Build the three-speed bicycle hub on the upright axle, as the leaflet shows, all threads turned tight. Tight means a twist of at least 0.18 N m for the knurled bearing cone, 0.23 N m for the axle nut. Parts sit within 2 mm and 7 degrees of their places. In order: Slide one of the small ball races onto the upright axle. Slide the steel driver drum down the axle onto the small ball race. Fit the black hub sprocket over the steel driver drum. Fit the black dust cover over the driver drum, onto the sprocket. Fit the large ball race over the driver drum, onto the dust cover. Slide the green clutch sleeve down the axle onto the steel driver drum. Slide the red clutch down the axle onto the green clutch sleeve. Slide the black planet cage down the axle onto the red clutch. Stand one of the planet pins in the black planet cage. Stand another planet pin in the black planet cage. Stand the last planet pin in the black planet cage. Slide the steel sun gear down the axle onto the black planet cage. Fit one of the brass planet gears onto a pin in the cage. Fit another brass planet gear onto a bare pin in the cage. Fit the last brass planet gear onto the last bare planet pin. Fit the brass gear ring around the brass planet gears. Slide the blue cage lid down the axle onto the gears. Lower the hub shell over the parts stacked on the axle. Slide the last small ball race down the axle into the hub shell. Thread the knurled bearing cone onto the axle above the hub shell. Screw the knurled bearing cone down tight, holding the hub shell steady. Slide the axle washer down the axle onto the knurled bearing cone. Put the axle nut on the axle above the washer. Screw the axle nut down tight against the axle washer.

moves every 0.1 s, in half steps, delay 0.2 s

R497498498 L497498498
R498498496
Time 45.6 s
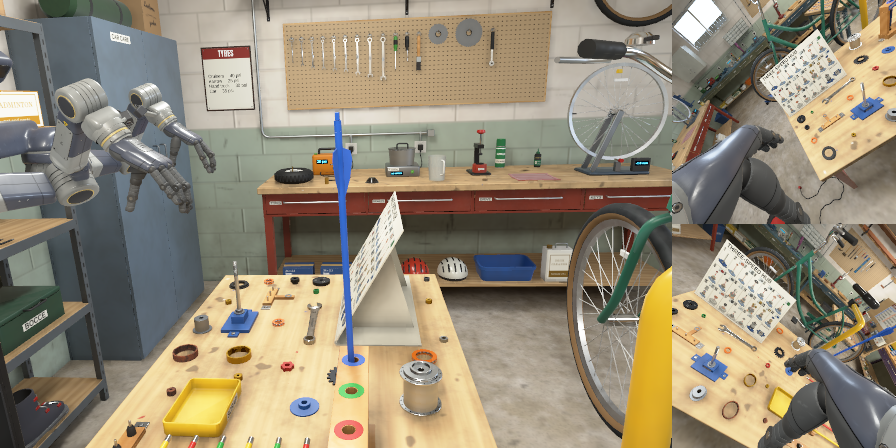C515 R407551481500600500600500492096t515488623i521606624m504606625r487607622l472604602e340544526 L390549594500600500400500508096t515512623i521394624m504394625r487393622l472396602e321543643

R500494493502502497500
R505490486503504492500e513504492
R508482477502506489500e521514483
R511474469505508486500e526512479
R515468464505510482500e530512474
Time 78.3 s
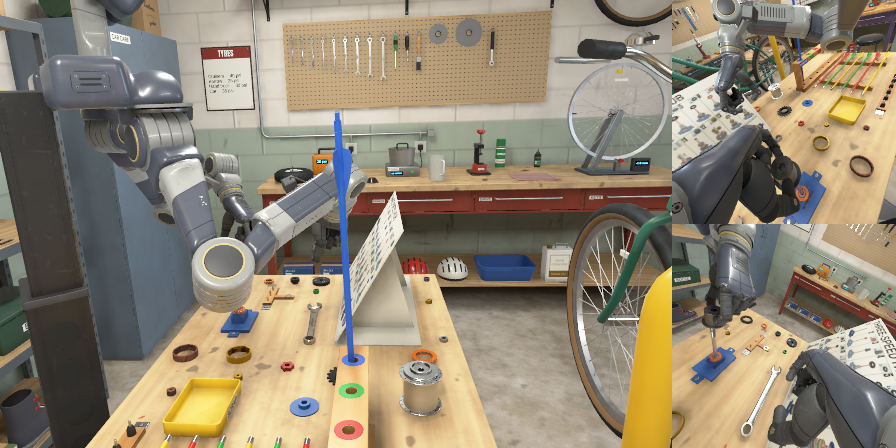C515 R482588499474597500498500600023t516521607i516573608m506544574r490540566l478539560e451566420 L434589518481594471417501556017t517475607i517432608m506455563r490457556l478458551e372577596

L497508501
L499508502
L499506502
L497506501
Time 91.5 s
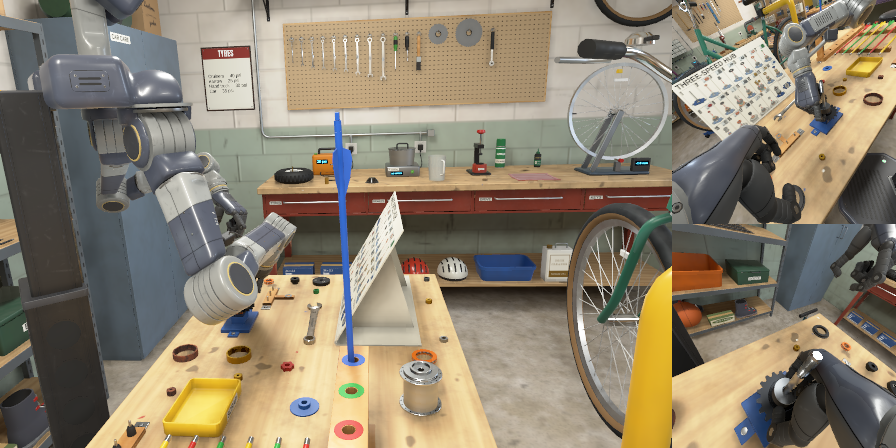C515 R433624518475594478457510590025t517519607i517573608m507545561r490543556l478542551e447578432 L417597572488596477412500547027t517482606i516424608m506457574r490460566l479461560e327567602

Rt500498500i499504500m500499510r500496505l500498505
Rm500499509r500499505l500499504
Rm499500513r500499503l500499503
R494504494m499501512r500500502
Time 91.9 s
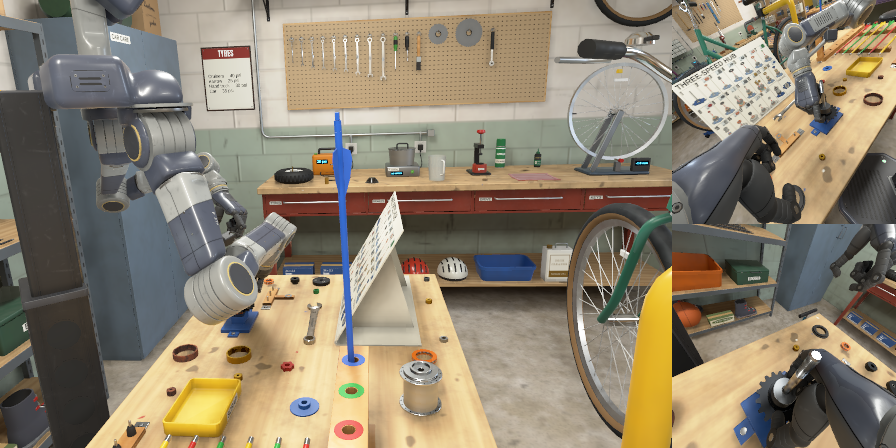C515 R434624518475594478457510590032t516514608i516579608m507544565r490540559l478540554e447578432 L417597572488596477412500547027t517482606i516424608m506457574r490460566l479461560e327567602

Ri500499500m500501513r500500502l500500502
R490504493m500502510r500500502l501500502
Rm500502507r500500502
Rm500501505r500500502l501500502
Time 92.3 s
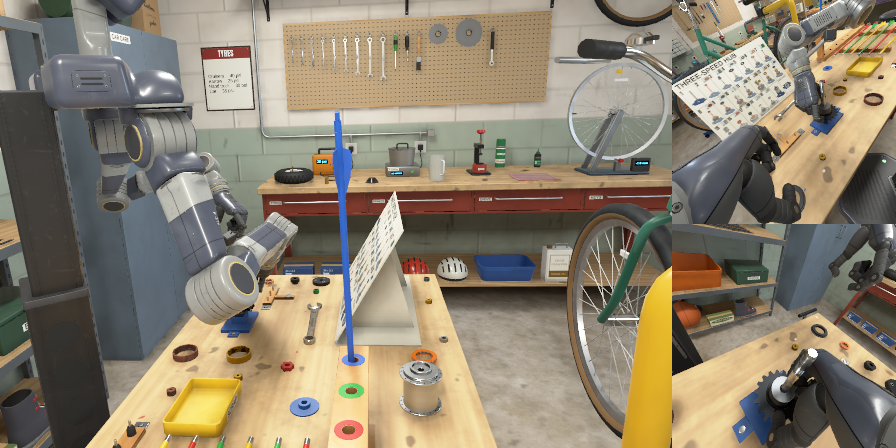C515 R434624518475594478458510590032t516514607i516580608m506543575r490540562l478539556e447577432 L417597572488596477412500547027t517482606i516424608m506457574r490460566l479461560e327567602

Rm500501505r500500502
R495498497m500501503r500500502 L498502499t499506505i499493506
R498488499m500500502l500500501 L501512503500502500500t498507507i499493507
R509478504m500499500 L500526510497504501500
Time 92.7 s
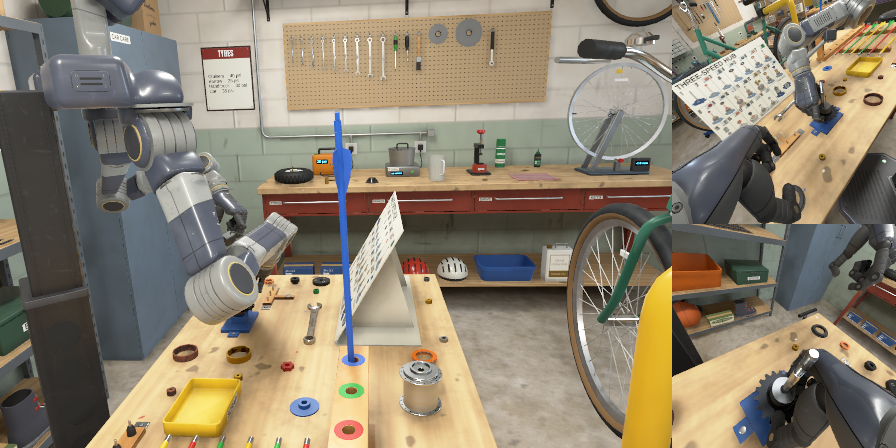C515 R434624518475594478458510590032t516514607i516579608m506545581r490541565l479539559e447578432 L417597572488596477412500547027t517482606i516424608m506457574r490460566l479461560e327567602

R532472514m500499498 L500544517496506502500
R551470520501502498500m500498494 L505562525495506504500t500501501
R567468519503508499500m500498494 L508576532492508504500
R579466508506516499500m500499494 L506580533492508504500
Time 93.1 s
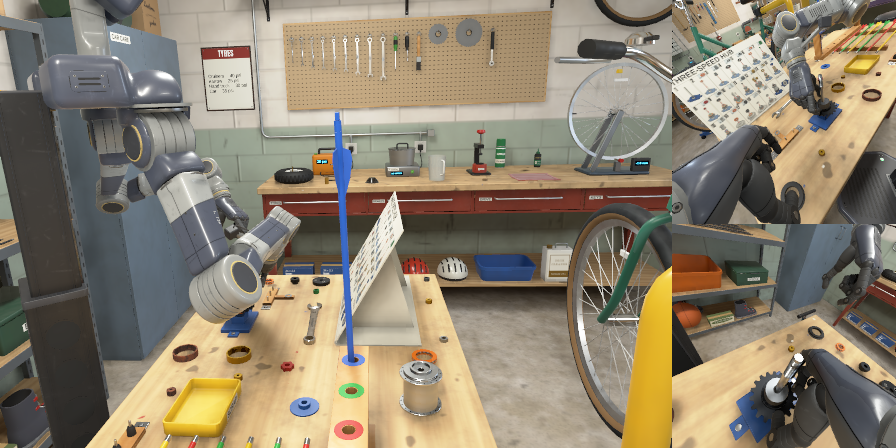C515 R437620520475594478457510590032t516514607i516579608m506545582r490540566l479539560e449578434 L417603575486596476413500550037t515489613i515417615m506457574r490460566l479461560e327568601

R587464489508522498500 L505572528492508504500
R591464470509526497500 L503558521495506504500
R589466454509528497500 L501538513496504502500
R584470448508526496500 L500522507
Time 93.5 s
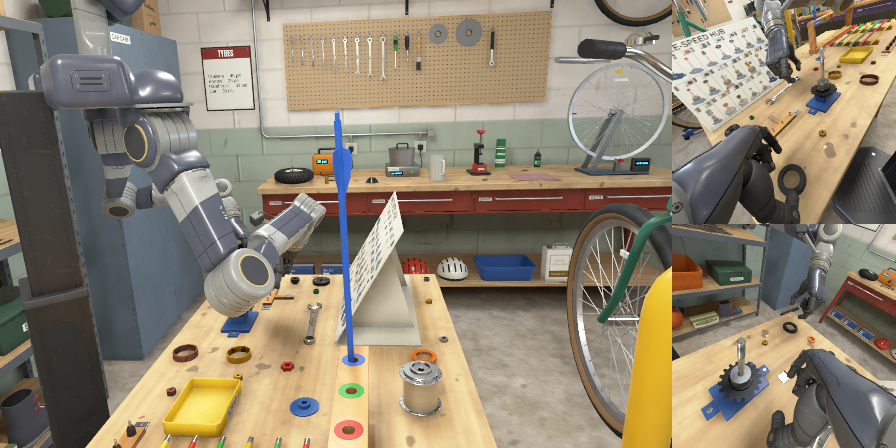C515 R457611521473595486470506595031t516514607i516579608m506543575r490540566l479539560e452575433 L419621582480593470417500555038t515490613i515417615m506457574r490460566l479461560e334572600

R572474450507524497500e490486469
R555480458504518498500 L499502502
R537486470501512498500
R520492482501506498500
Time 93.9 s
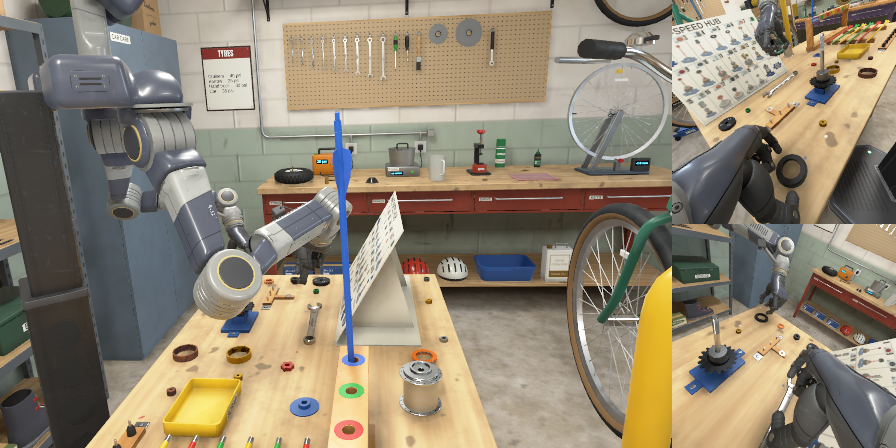C515 R475605511474596497489501599031t516514607i516579608m506543574r490540566l479539560e449573426 L419626584479593469417500556038t515490613i515417615m506457574r490460566l479461560e335572600

R507496493
hold
hold
hold
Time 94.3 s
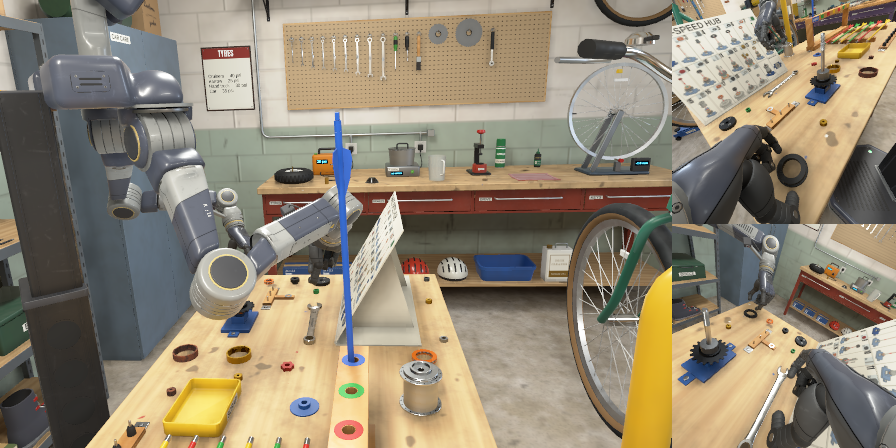C515 R479604508474597498493500600031t516514607i516579608m506543574r490540566l479539560e449572426 L419626584479593469417500556038t515490613i515417615m506457574r490460566l479461560e335572600

L500504493
L501510488e505500503
L504518483
L506524480
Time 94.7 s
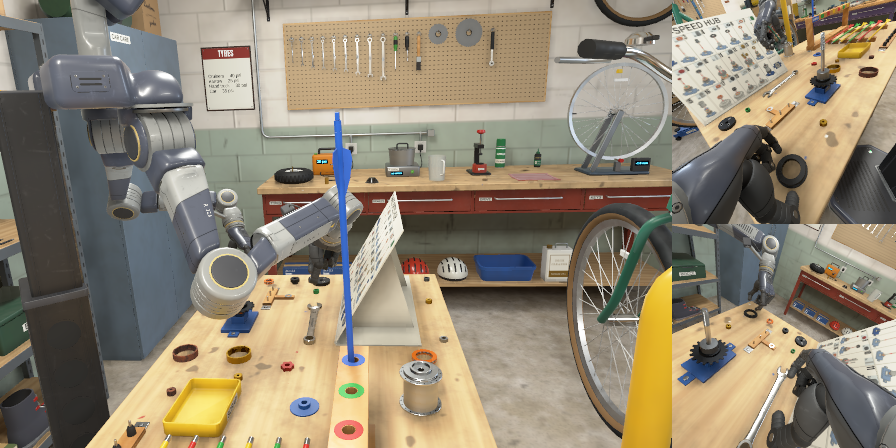C515 R479604508474597498493500600031t516514607i516579608m506543574r490540566l479539560e449572426 L419626583479593469417500556038t515490613i515417615m506457574r490460566l479461560e335572600

L504528483
L500528490
L499522494
L498516499t501497496i501504494
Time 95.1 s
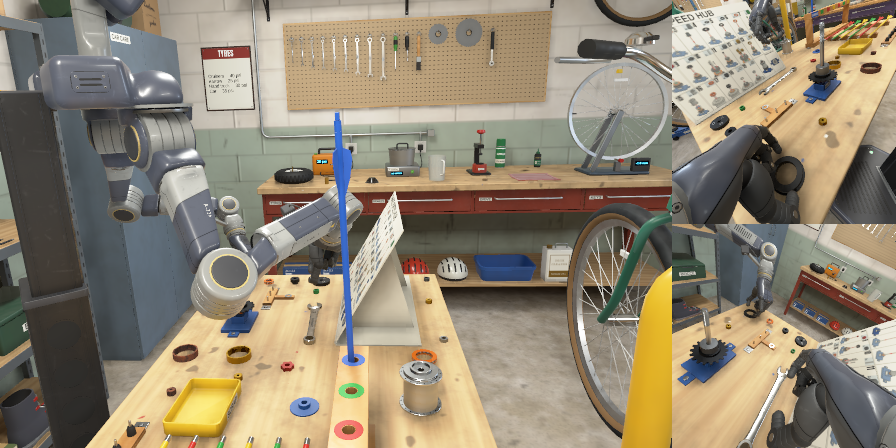C515 R479604508474597498493500600031t516514607i516579608m506543574r490540566l479539560e449572426 L420633580479593469417500556038t515490613i515417615m506457574r490460566l479461560e337575599

L497512501t501495494i501505493
L498508499t500494494
L500506500i500504497
L500504500t499499502i500504500
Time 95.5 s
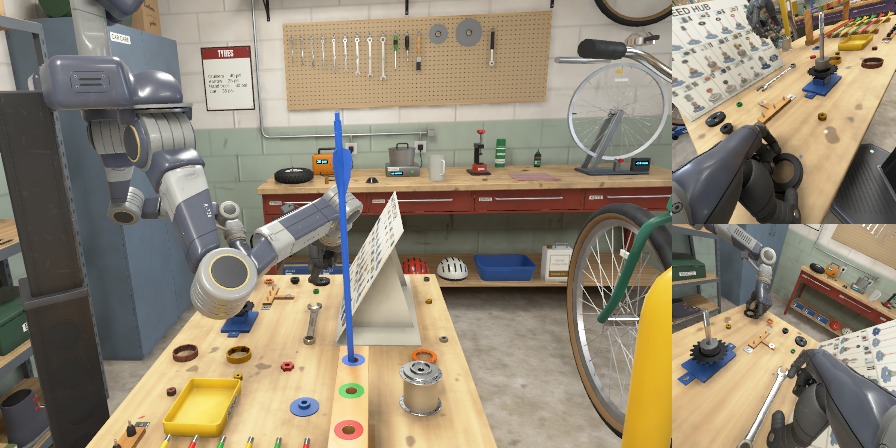C515 R479604508475597498493500600031t516514607i516579608m506543574r490540566l479539560e449572426 L420636580479593469417500556033t516486609i516420609m506457574r490460566l479461560e337575598

Lt499496502i500508500m501500497r500500497l501499498
Lt499493502i501511499
Lm500500497r500500497l501499497
L496506499t499491499i501510497m500500497r500500497l501500497
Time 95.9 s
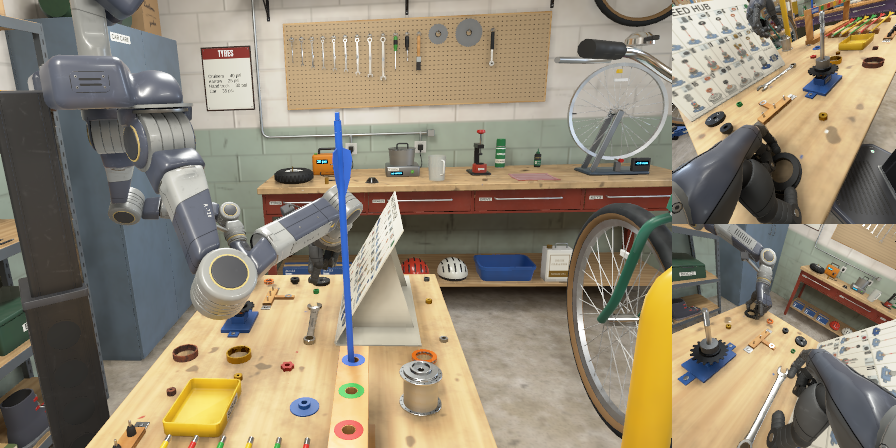C515 R479604508475597498493500600031t516514607i516579608m506543574r490540566l479539560e449572426 L421636580479593469417500556032t516486609i515420609m506457573r490460565l479461559e338575598

R498498499 Lm500500497r500500497
R498498499500502500500 Li502510497m500500497r500500497l500500498
Lm500500497r500500497l500500498
R497500501500500500500
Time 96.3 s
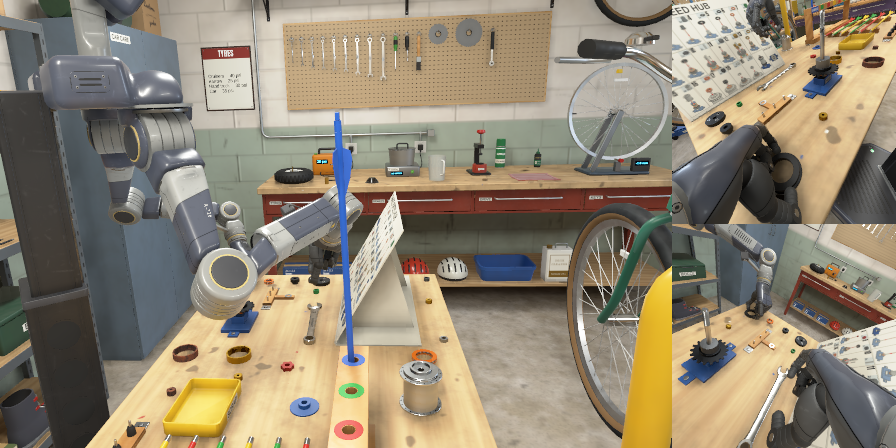C515 R479604508474597498493500600031t516514607i516579608m506543574r490540566l479539560e449572426 L421636580479593469417500556032t516486609i515421609m506457568r490460561l479461555e338575598

L496504499m500500497r500499497l500499498
L496496499
R498498499 L497484498
L498470492500502500500m500499498r499499499l500499498
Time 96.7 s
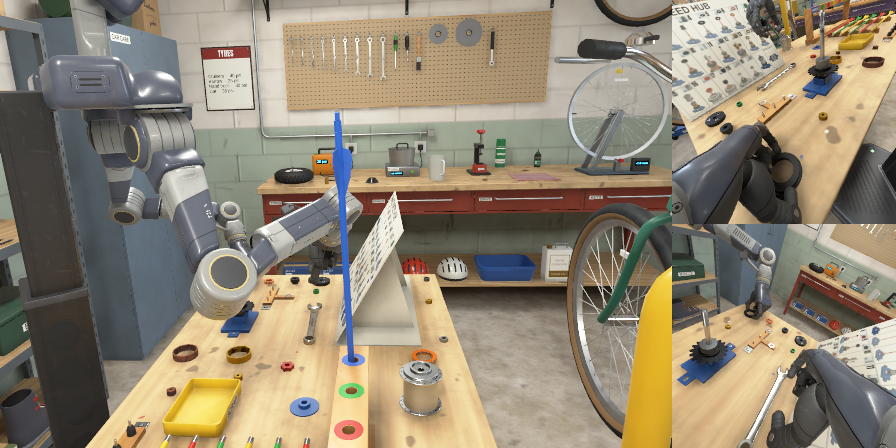C515 R479604508474597498493500600031t516514607i516579608m506543574r490540566l479539560e449572426 L421636580479593469417500556032t516486609i516421609m506457566r490460558l479460553e338575598

L501458481
L506448463500504500500e501488513
L511440447500504500500m500499499r500499499
L519436433500504500500
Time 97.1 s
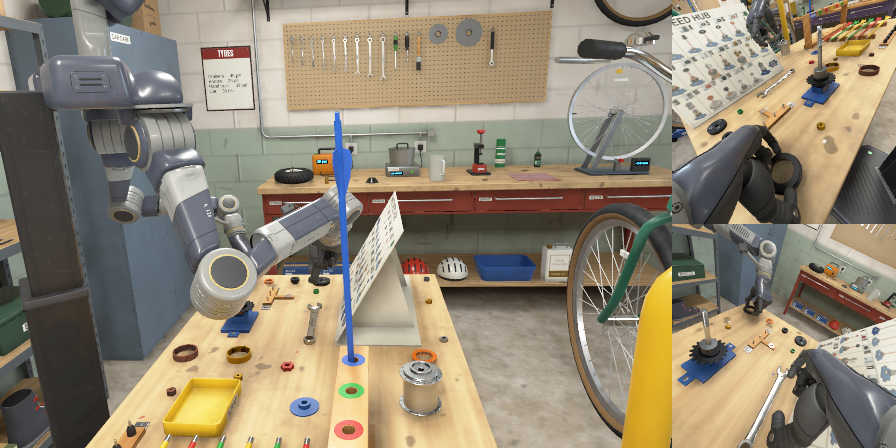C515 R479604508474597498493500600031t516514607i516579608m506543574r490540566l479539560e449572426 L421628577478593470418500557033t515486610i516421609m506456563r490459557l478459551e337574599

L523438424
L526442419498502499500
L527448417
L528450415500500500500e555502511
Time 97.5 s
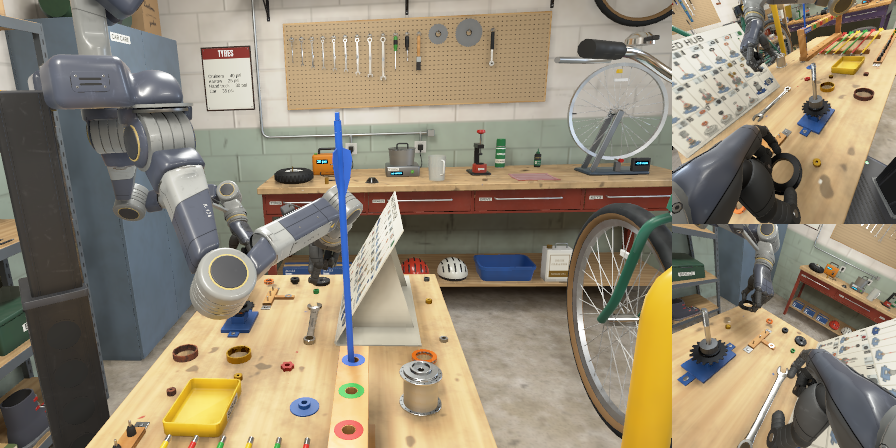C515 R479604508474597498493500600031t516514607i516579608m506543574r490540566l479539560e449572426 L426615562478593470420500559033t515486610i516421609m506455563r490458556l478459551e340573601

L528448415e564498512
L528448415500498500500
L526448419498496499500
L522452425498496499500
